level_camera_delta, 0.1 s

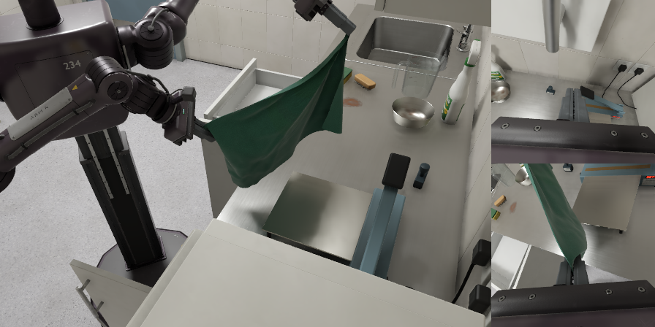R -110 606 737, 63 74 22, 0 28 -96, 2. L 207 387 822, 75 56 -35, -37 -7 -93, 0. Camera 1788, -3 69 72, 100 4 0

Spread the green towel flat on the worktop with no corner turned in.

R504494501501498499498 L512527520501482501500
